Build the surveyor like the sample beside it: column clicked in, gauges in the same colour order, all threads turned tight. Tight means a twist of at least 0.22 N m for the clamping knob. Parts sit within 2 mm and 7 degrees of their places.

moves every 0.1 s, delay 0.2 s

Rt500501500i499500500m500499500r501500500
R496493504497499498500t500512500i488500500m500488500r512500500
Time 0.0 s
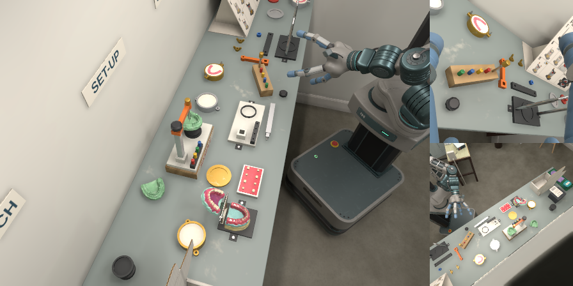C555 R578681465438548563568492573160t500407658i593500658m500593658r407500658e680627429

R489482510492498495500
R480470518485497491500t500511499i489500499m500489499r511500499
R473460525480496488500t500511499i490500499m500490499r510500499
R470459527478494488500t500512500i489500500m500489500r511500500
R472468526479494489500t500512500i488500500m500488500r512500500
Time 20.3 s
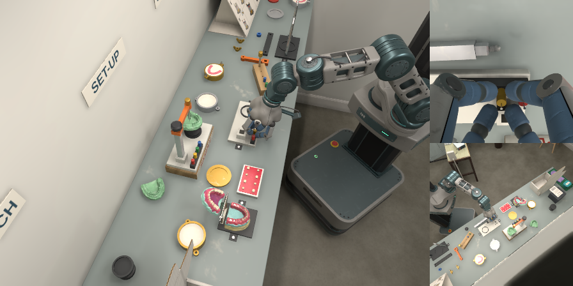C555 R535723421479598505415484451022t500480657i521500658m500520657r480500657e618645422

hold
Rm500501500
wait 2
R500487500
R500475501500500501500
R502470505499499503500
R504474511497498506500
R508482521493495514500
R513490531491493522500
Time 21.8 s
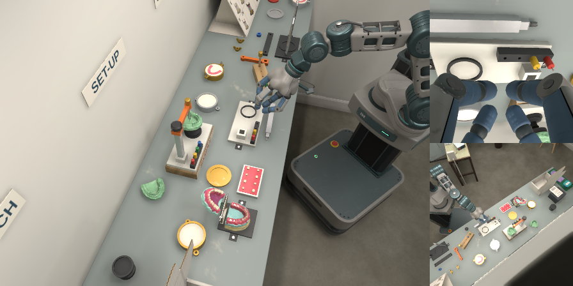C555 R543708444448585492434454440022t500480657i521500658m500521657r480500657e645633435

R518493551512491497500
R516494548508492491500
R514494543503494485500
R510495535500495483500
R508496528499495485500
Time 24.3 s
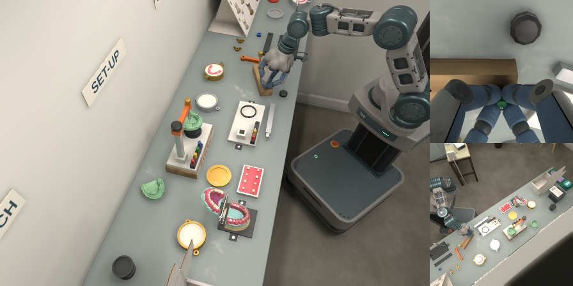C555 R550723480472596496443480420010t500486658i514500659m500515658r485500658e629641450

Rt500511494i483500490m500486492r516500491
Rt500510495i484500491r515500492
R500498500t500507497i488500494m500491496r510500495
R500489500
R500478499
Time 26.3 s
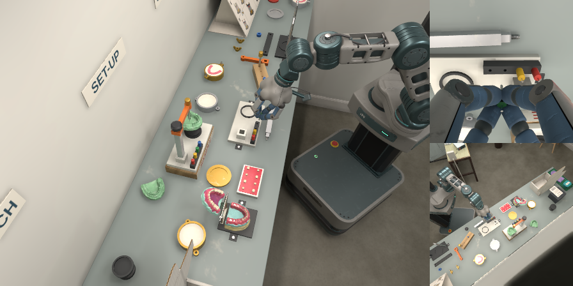C555 R539711426477597504415483450007t500488657i513500658m500514657r487500657e624641424

Rt500507497i488500494m500490495r511500495
R500501500m500491495r510500495
hold
hold
R499501502
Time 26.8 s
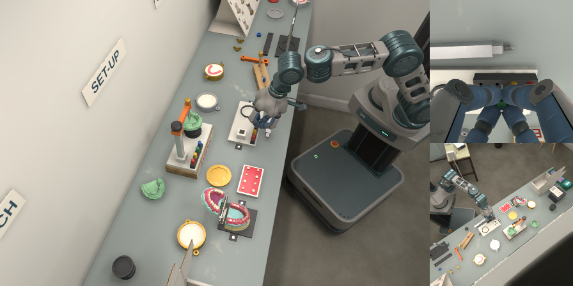C555 R538717425479598506414485450007t500488658i513500658m500514657r487500657e623642423

R497503503
R496504504500500499500
R496504503
R497503504
R498503504
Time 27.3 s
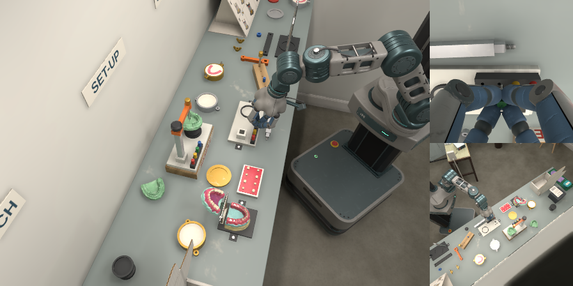C555 R537718426480598506414486450007t500488658i513500658m500514657r487500657e621643424

R498503503
R499503501
R500502500
R500502500
R500502500
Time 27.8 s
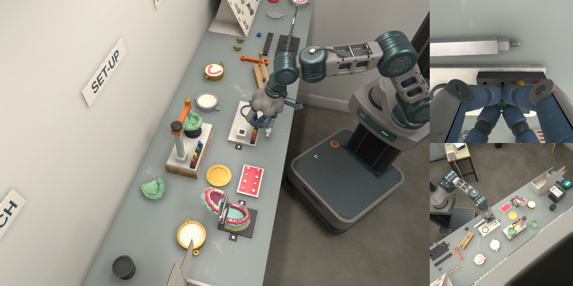C555 R536719427480598506414486450007t500488658i513500658m500514657r487500657e620644424

R500502500
R500503499
R500505500
R500506500
R500505500
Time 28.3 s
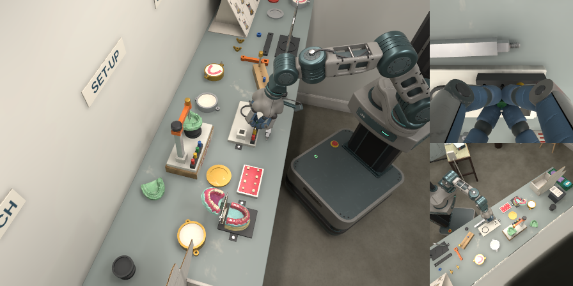C555 R536721427480598506414486450007t500488658i513500658m500514657r487500657e620644424

R500505500
R500505500t500505497i491499495m500494497r508499496
R500503500t500502499i497500499m500498499r503500499
R500501500t500499500i501500500m500501500r499500500
Rt500497500i503500500m500503500r497500500
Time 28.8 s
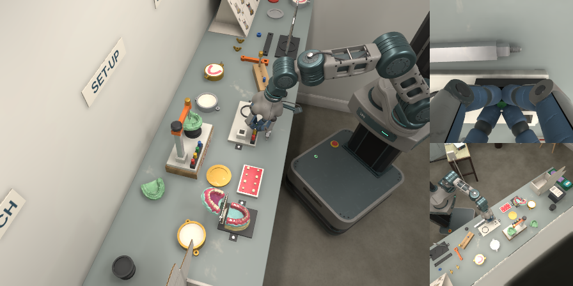C555 R536724427480598506414486450008t500487658i513500658m500514657r487500657e620645424

Rt500495500i505500500m500505500r495500500
Rt500492500i508500499m500507500r493500500
Rt500495500i505500499m500504500r496500500
Rm500501501r498500500
hold
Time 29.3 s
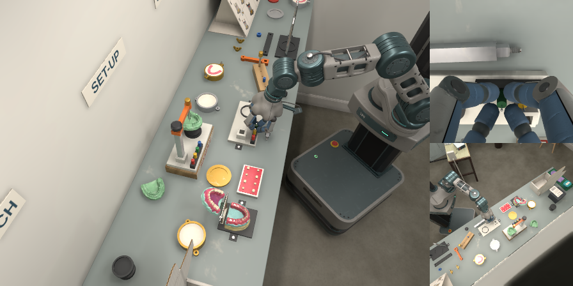C555 R536724427480598506414486450022t500480658i520500658m500521657r480500658e620645424

hold
R500487500
R500475501
R502470505499499502500
R504473511497498506500
R507482521494496515500
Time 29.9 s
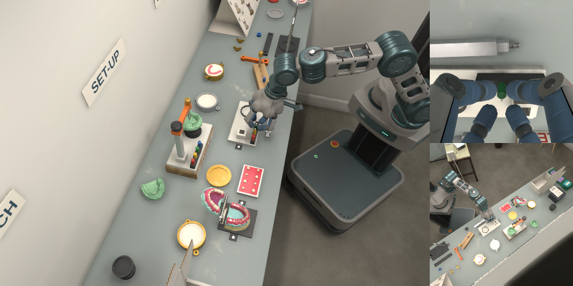C555 R537717427480598506415485450022t500479658i521500657m500520658r480500658e622642425

R511490531492493523500
R517493543494491522500e549486524
R519492554500490517500e537491523
R519492560507490509500e523494518
R519492560512491503500
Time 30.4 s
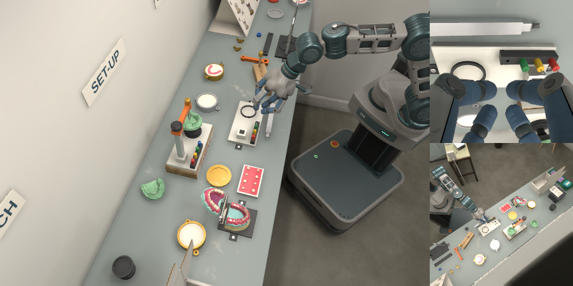C555 R542709443451587494430457444022t500480658i521500657m500520658r480500658e643634435

R517493557513491499500
R516493554512492496500
R513493549507493491500
R511494544501493485500
R508495537498494483500
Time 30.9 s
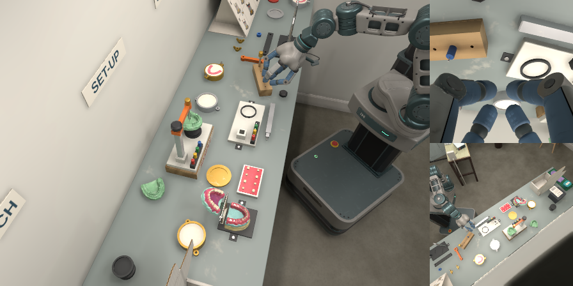C555 R552704476452588502442470424022t500480658i521500657m500520658r480500658e644633442

R507496530497495484500
R505498516498497490500
hold
R500500499
hold
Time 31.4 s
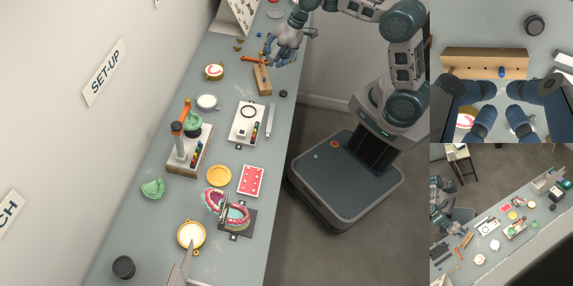C555 R556703489472596496443480421022t500479658i521500657m500520658r480500658e632636452

hold
hold
R496509499
R491519499
R487527498500501500500
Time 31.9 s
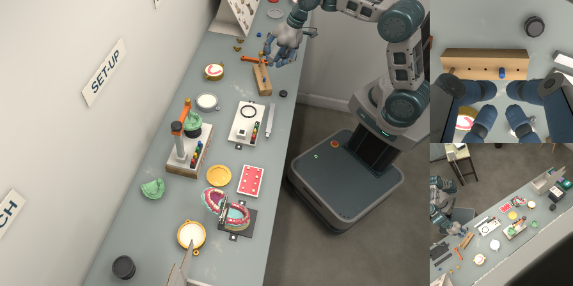C555 R555703489472596496443480421022t500479658i521500657m500520658r480500658e631637452

R486529498
R489527498
R493524499501501500500
R497520499
R500517499t500505500i496500500m500494500r505500500
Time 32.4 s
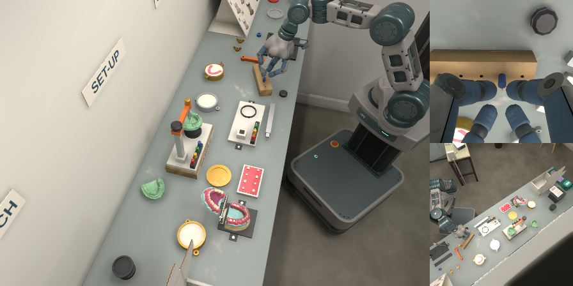C555 R549717488472596496442480421022t500479658i521500657m500520658r480500658e626641453

R500510500
R500504501t500505500i495500500m500494500r505500500
Rt500506500i495500500m500494500r506500500
Rt500506500i495500500m500494500r505500500
Rt500500499i501500500m500499499r506500500
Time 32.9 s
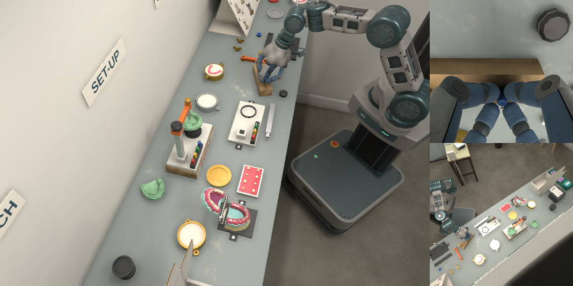C555 R549723488472596497441480421011t500485658i517500657m500515658r485500658e626642453

Rt500504498i497500498m500494497r503500498
Rt500508496i490500495m500488494r509500495
Rt500511495i485500493m500484492r513500492
Rt500509496i488500494m500487493r510500494
hold
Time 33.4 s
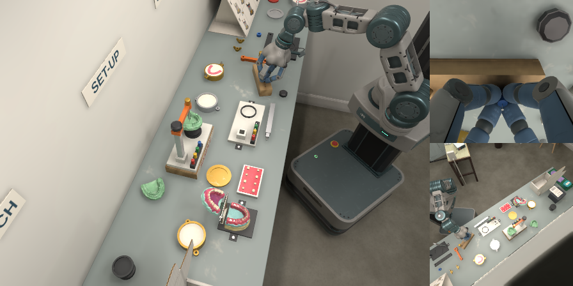C555 R549723488472596497441480421007t500487658i515500657m500513658r488500658e626642453

R500498500m500487493
R500489500r510500494
R500478499t500509495i488500494r511500494
R499471496500500501500m500486493
R499470491500501503500
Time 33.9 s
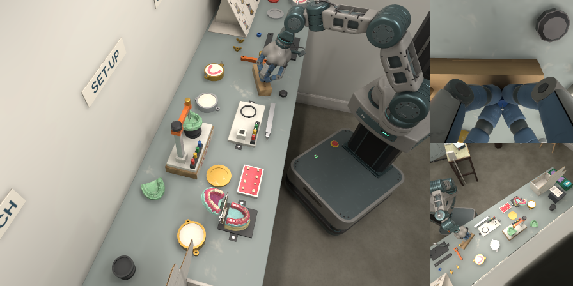C555 R549720488472596497441480421006t500487658i515500657m500513658r489500657e626641453

R498479477501504511500i487500493m501486492
R496490462501508518500t500510495m501485492
R495497449498510515500i486500492m501484491r512500493
R493499443493511508500t500511495i485500492m501483491r514500493
R491501440490510503500m501483491
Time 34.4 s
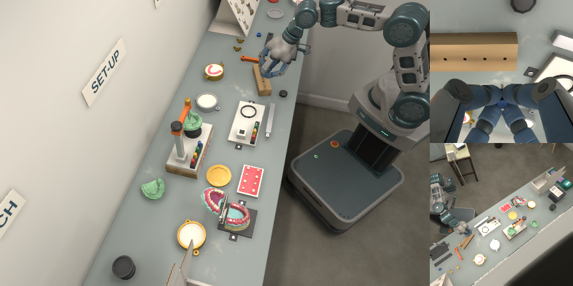C555 R547709475455589500440470426006t500487658i515500657m500512658r489500657e639635442

R491500439489510499500t500511494
R491499440492510493500m501483491r513500492
R490500444497510487500
R490502455504509481500
R492506467507508479500
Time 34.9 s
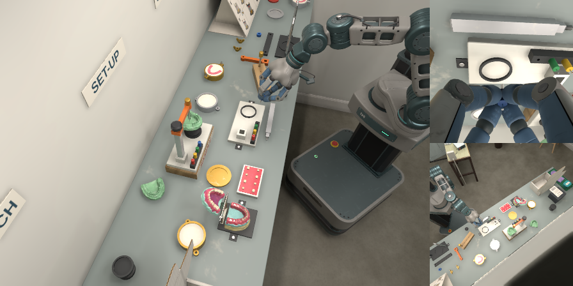C555 R542709444457590496426462444006t500487658i515500657m500512658r489500657e638635432

R495515479505505486500
R499522489
R501516497m501483491
Rm501483491r513500493
Rm501483491
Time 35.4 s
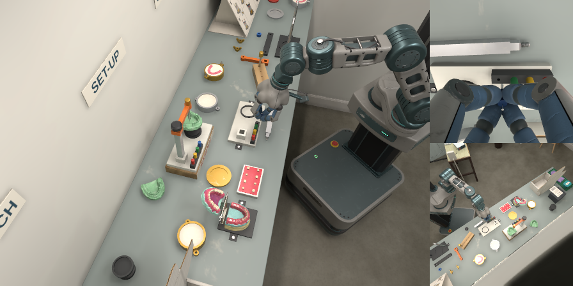C555 R540716431479598506414485450006t500487657i515500657m500512658r489500657e625640426

Rm501483491
R500500500m501483491
R499501501499500499500m501483491
R498502503m502483491
R496502504m502483491
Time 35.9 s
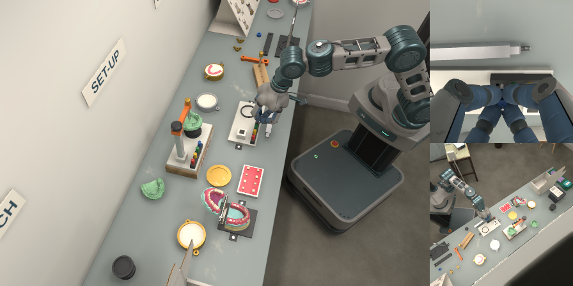C555 R540717431479598505415485450006t500487657i514500657m500512658r489500657e625640426

R496502503m502483491
R497503502499500499500m502483491
R497503503m502483490
R497503504m502483490e496504502
R498502503499500500500m502483490e499506502
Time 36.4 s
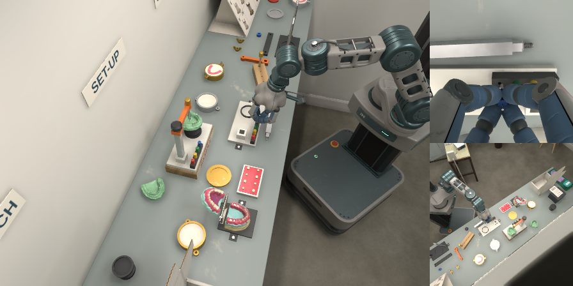C555 R538718432481598504414485451006t500487657i514500657m500512658r489500657e622641427

R499502501m502483491e498502502
R499503501m502483491e498500501
R499503501m502483491e500502500
R500501500m502483490e499500500
R501502499m502483490
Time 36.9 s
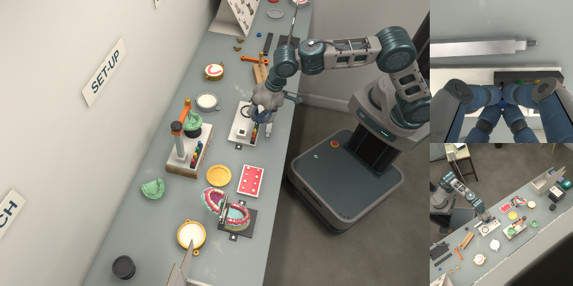C555 R537720433481598503414485451006t500487657i514500657m500512658r489500657e621643428

Rm502483490
R500503500m502483491
R500504500m502483491
R500506500i484500492m502483491
R500506500m502483490
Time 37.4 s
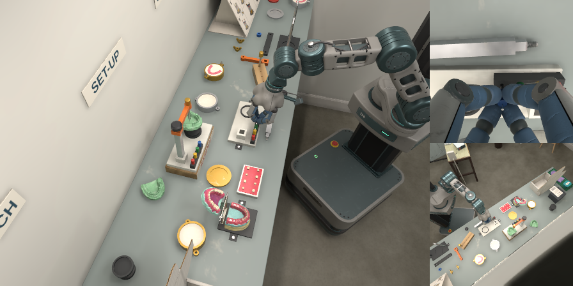C555 R538721433481598503414485451006t500487657i514500657m500512658r489500657e621643428

R500506500m502483490
R500505500t500508496i488500494m502487493r509500495
R500503500t500503499i496500498m501496498r503500499
Rt500499500i501500500m500501500r499500500
Rt500497500i503500500m500503500r497500500
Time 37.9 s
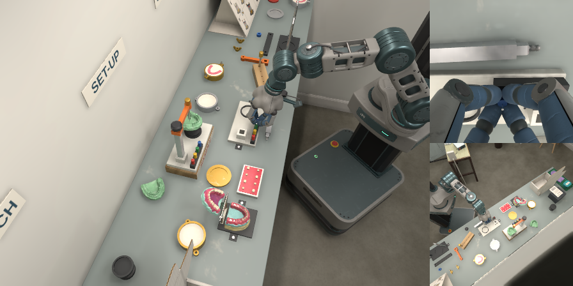C555 R538724433481598503414485451007t500487658i515500658m500513658r488500657e620644428

Rt500495500i505500500m500505500r495500500
Rt500493499i507500499m500508499r492500499
Rt500495500i504500500m500506500r494500500
Rt500498500i501500500m500503499
hold
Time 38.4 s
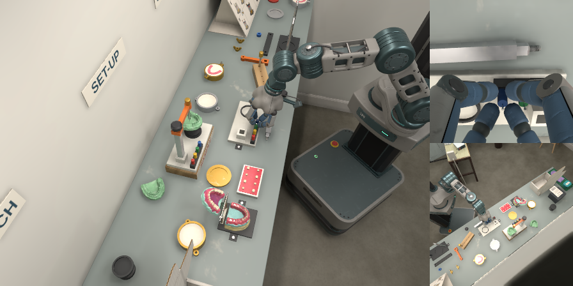C555 R538724433481598503414485451022t500480657i522500657m500520658r481500657e620644428

Ri499500500
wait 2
R500488500
R500475500
R500466501
R501463503t500494500i506500500m500506500r493500500
R502457507499501503500t500482500i518500500m500518500r481500500
